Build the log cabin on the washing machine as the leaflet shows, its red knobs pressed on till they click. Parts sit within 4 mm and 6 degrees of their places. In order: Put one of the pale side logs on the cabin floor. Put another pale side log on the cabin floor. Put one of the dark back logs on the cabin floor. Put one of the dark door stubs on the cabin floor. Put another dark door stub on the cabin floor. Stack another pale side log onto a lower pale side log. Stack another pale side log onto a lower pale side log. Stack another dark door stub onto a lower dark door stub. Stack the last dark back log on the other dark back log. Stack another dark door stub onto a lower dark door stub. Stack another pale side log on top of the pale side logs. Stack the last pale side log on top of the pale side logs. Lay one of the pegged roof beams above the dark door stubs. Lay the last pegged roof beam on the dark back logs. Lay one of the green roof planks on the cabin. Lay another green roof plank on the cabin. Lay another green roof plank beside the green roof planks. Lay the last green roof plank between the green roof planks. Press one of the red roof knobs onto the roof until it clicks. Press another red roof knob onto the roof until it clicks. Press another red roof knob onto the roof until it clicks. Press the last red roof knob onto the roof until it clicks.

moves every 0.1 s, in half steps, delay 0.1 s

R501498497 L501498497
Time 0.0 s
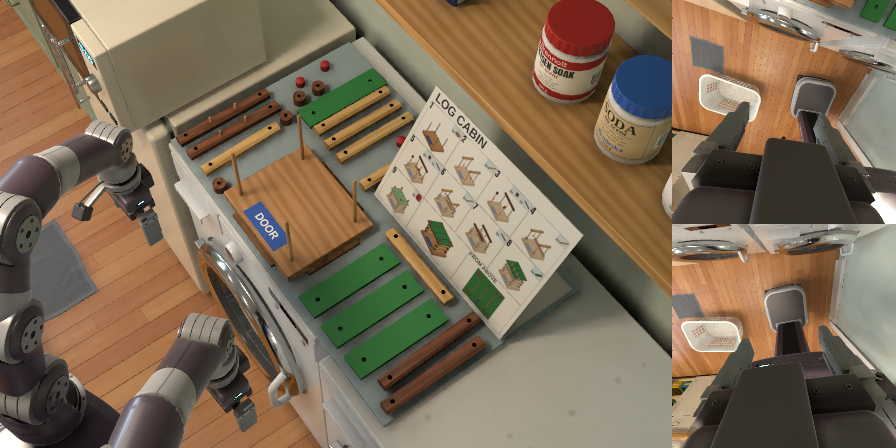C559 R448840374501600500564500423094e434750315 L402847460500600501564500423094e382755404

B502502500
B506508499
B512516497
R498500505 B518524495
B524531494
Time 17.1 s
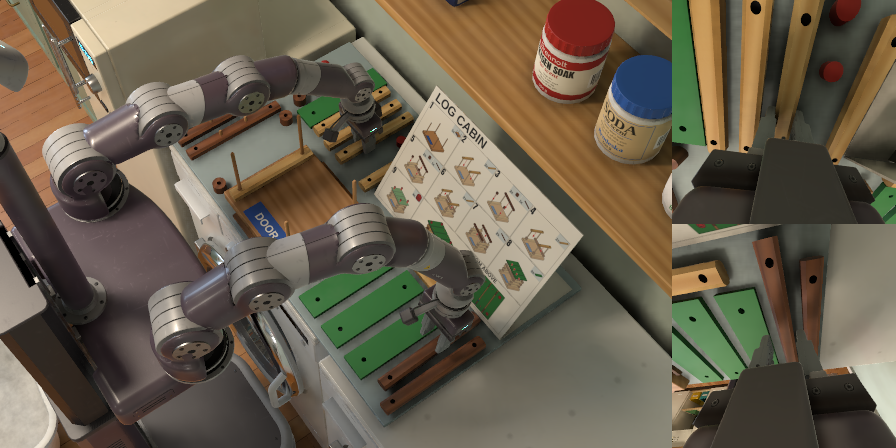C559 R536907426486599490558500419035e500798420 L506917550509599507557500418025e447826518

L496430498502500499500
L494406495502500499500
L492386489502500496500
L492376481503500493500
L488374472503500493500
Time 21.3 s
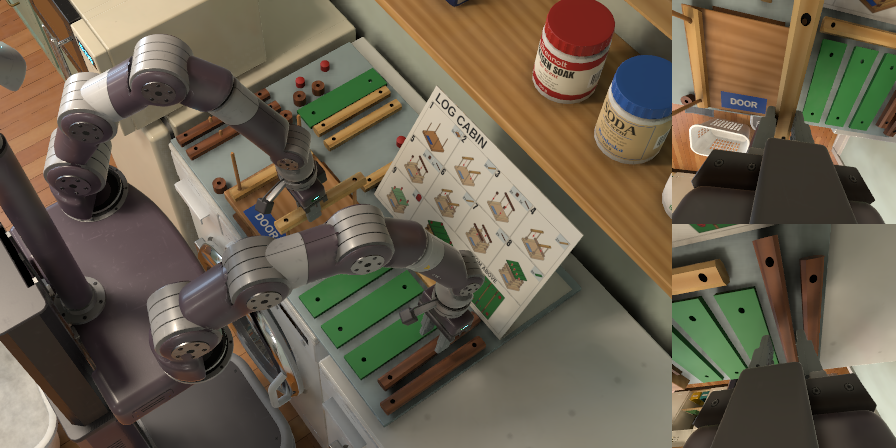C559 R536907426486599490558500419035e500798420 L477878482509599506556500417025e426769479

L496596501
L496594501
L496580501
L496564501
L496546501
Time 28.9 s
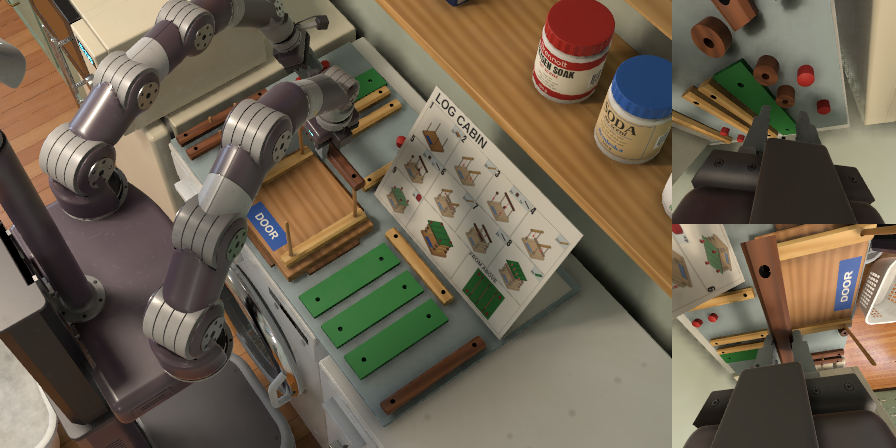C559 R487873516491598515417501444025e462780456 L479907591542591499505499600039e422815544

R499504496
hold
hold
R499512496
R499530496
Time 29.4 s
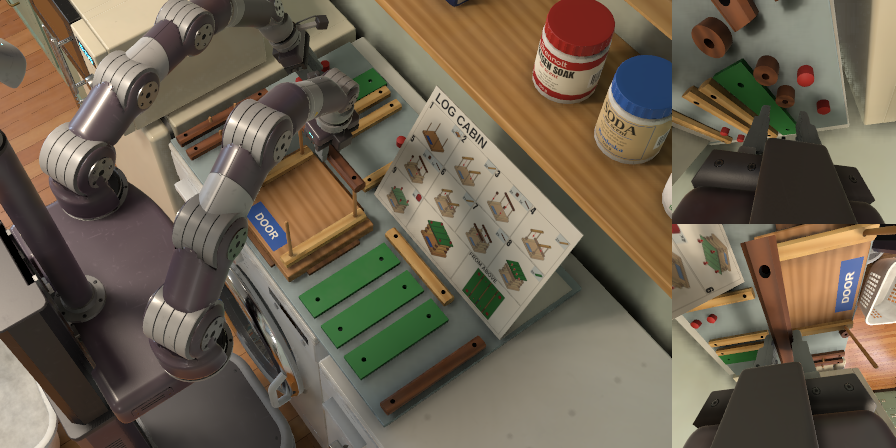C559 R487874516491598515417501444025e462780456 L479906591542591499505499600039e422815544

R499556496500500500500
R499574496
R499584496
R499582496
R499570496
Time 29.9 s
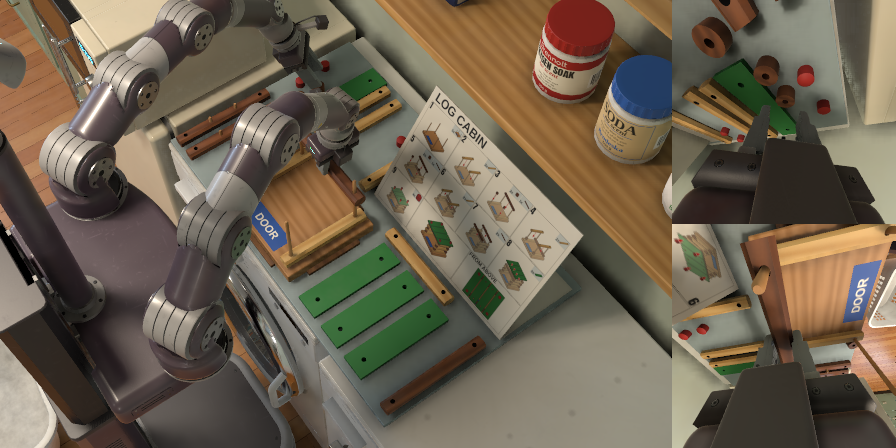C559 R487889516490598515417501444025e465789460 L479906590542591499505499600039e422815544

R499554496
R499540496
R499530496
R499520496
R499514496500500500510
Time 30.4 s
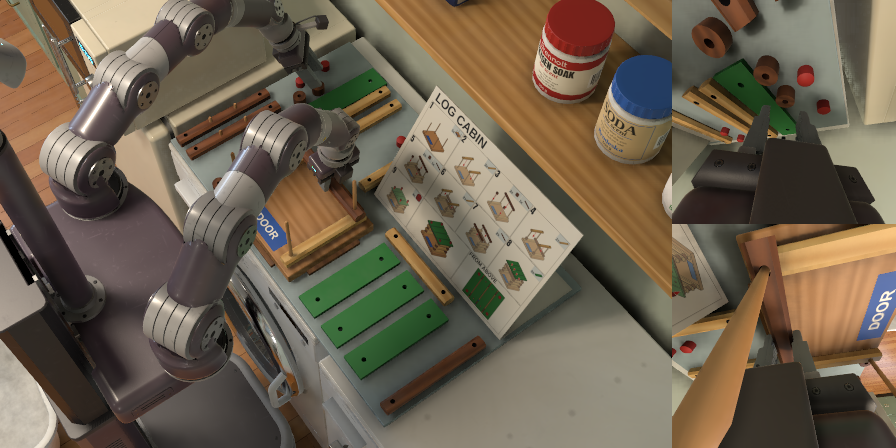C559 R487903516491598515417501444025e467798464 L479906590542591499505499600039e422815544

hold
hold
hold
hold
hold
L500514497
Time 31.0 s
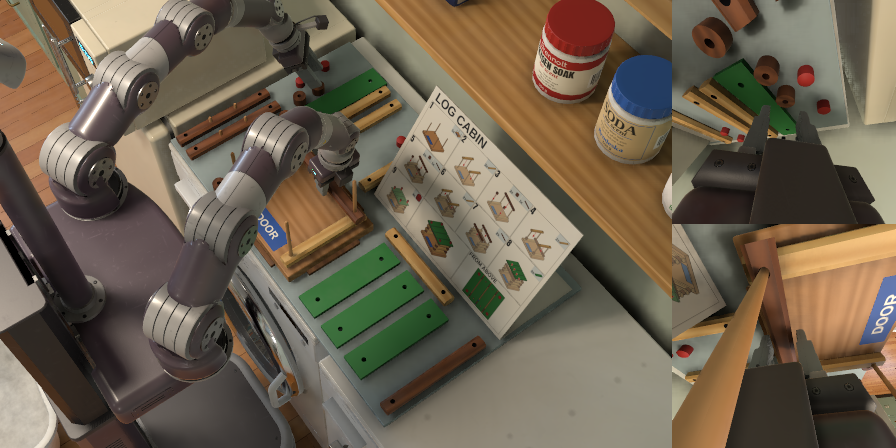C559 R487905516491598515417501444035e467799464 L479906590542591499505499600039e422815544

L500528497
L500536497
L502534499
L500528497
L499520496
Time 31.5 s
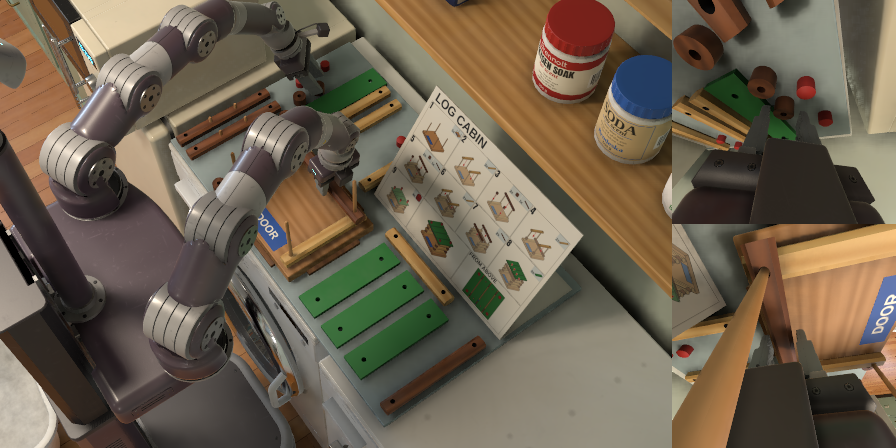C559 R487905516491598515417501444035e467799464 L479914591542591498505499600039e422821545

hold
hold
L499500498
L499500498500500500461
hold
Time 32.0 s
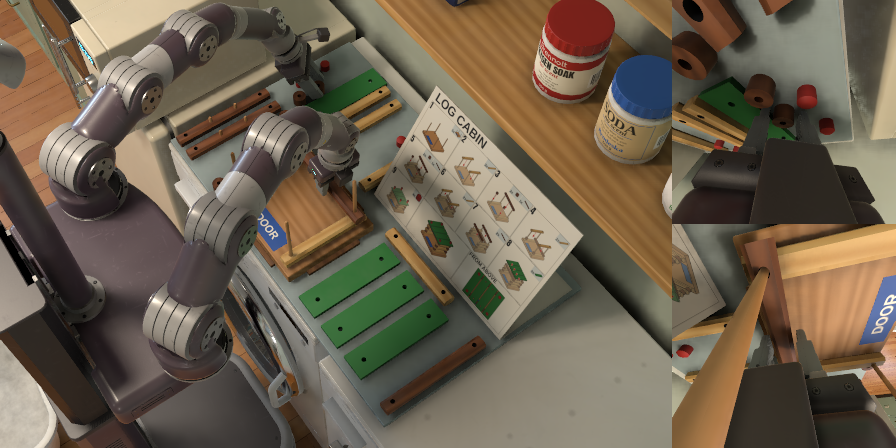C559 R487905515491598515417501444035e467799464 L479916591542591499505499600039e423824545

hold
hold
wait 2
R500482497 L498482497
R500464497 L497460495
R508442497 L494426492505500497500
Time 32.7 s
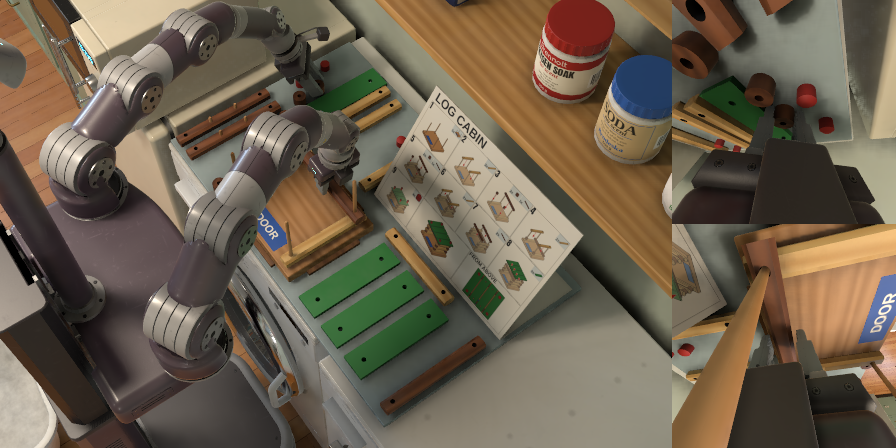C559 R487903516491598515417501444035e467799464 L479915591542591499505499600029e422823545

R515430494 L491402484509500491500
R538422488 L485386469514500485500
R563426482 L477382453521500481500
R589452469e520496486 L469386436524500478500e458374437
R603484455 L463394426525504480500
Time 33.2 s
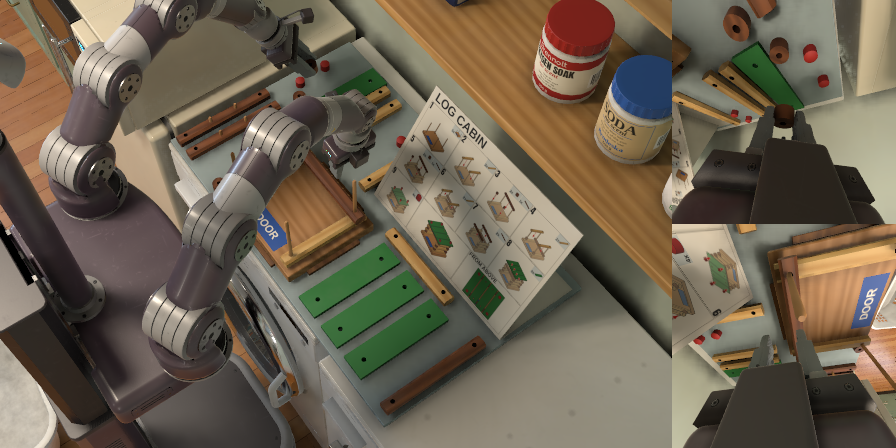C559 R497885513491598515417501444035e469789458 L475889584553584511503485599029e417796538

R603512437 L457406418525518490500
R593528424 L454414410526536502500
R579538410 L452424404525552514500
R564546403 L450434401522564524500
R547550403 L450444398514572530500
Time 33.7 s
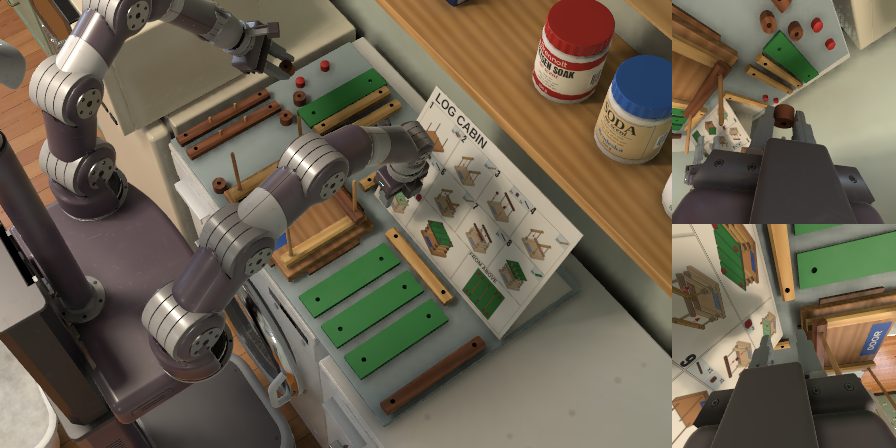C559 R521891495490598515417500444035e483794450 L464867562558580514529463588029e404772517

R534552410 L446452396506574533500
R521546426 L442460397497572534500
R512538448 L439468396491572533500
R503530473 L439478396483572532500
R500526490 L437492397479572529500
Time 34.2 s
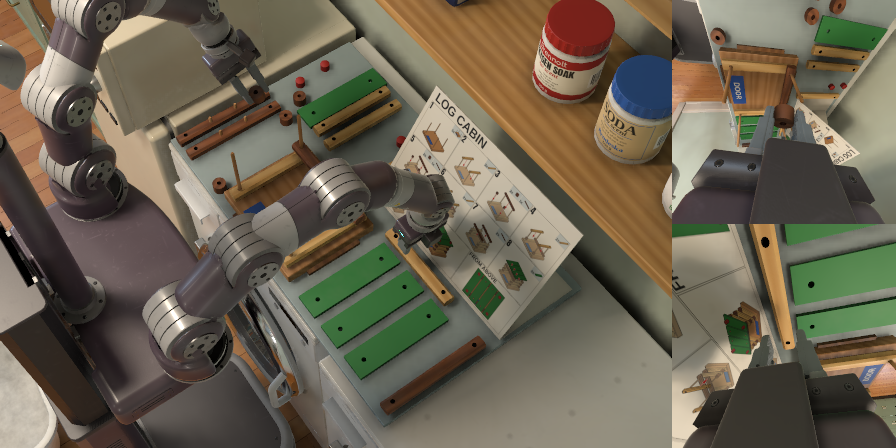C559 R528903477490598515417501444035e491798441 L450856535534593485584477550029e397758504

R499514498 L442514404476564524500
L450538415477554519500
Re503494505 L465554444482534513500e524516513
L479558471489518508500
L492546489
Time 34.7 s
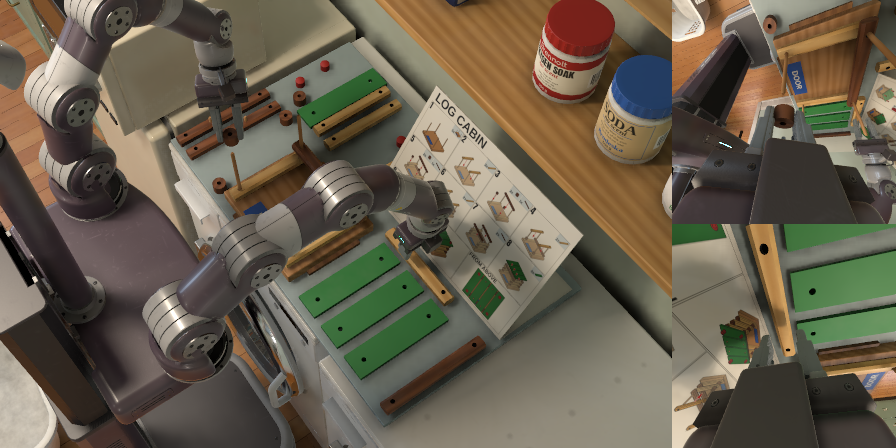C559 R528905476491598515417501444035e492800441 L438864516505592460600498510029e401760505

L497532495
R497498500
hold
L497498500
hold
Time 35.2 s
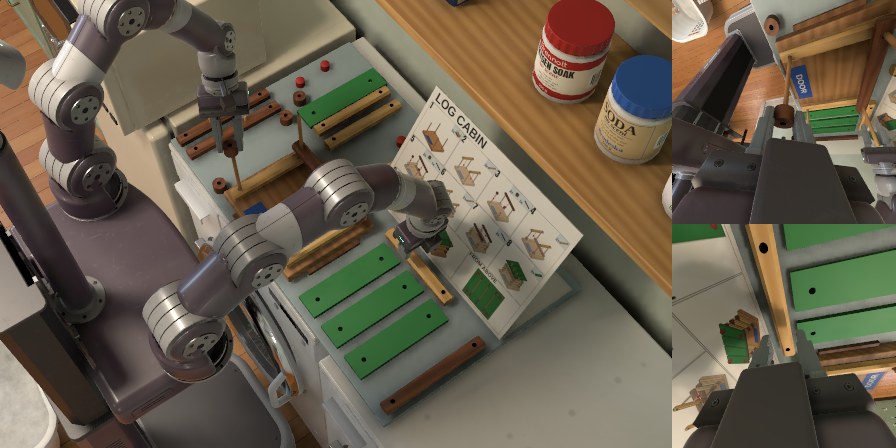C559 R528905476491598515417501444035e492800441 L438870515504591459600500508029e405764508

L500500500
hold
hold
R497498500
hold
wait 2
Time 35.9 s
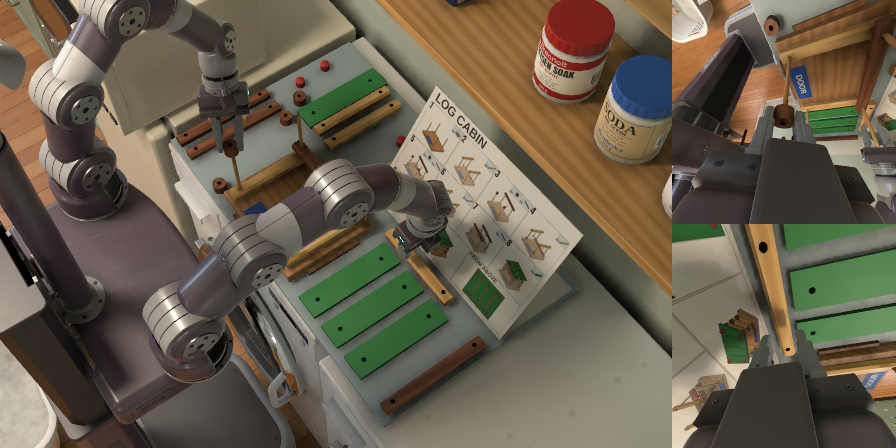C559 R528905476491598515417501444035e492800441 L438870515504591459600500508029e405764508

L499500498
L499506498
L498510501
L498510501
L499510498
L499510498
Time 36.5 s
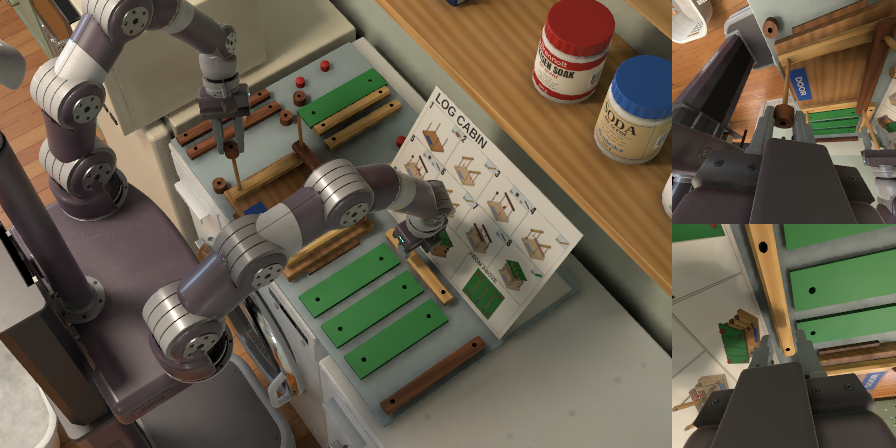C559 R528905476491598515417501444035e492800441 L438872515504591459600500508029e406765509

L499508498
hold
hold
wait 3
L497500500
hold
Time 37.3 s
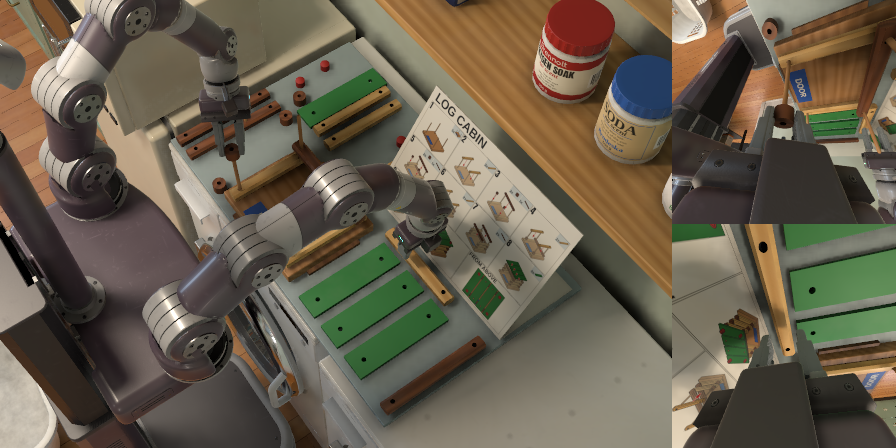C559 R528905476491598515417501444035e492800441 L438874515504591459600500508029e407766510

hold
L498498501
hold
L499500498
L499510498
L497526500
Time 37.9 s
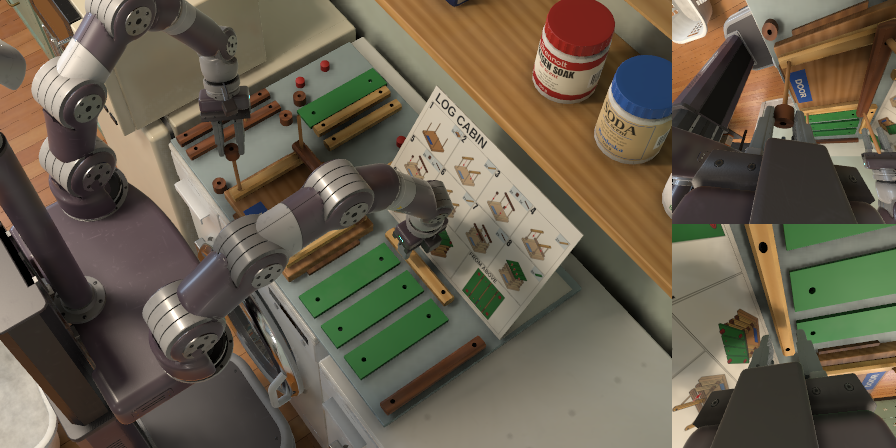C559 R528905476491598515417501444035e492800441 L438874516504591459600500508029e407766510

L497550500
L497572500
L497582500
L499582498
L499570498
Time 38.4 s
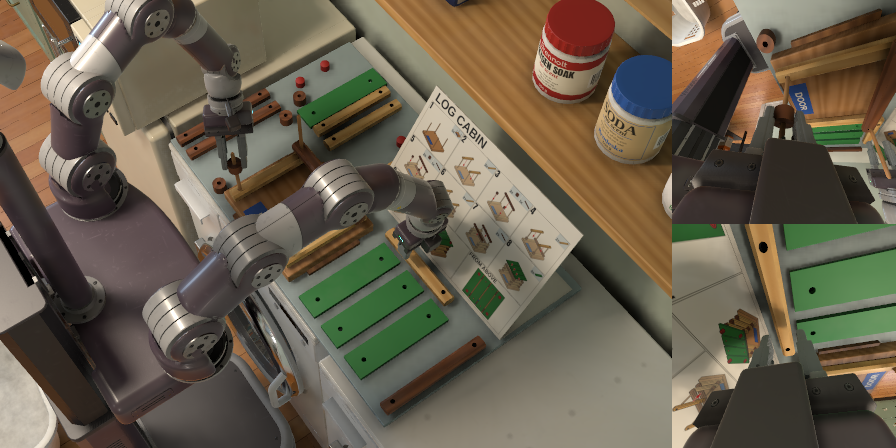C559 R528905476491598515417501444035e492800441 L438888516503591458600500508028e413775517

L496556498
L496542498
L499530498
L499520498
L499514498500500500512
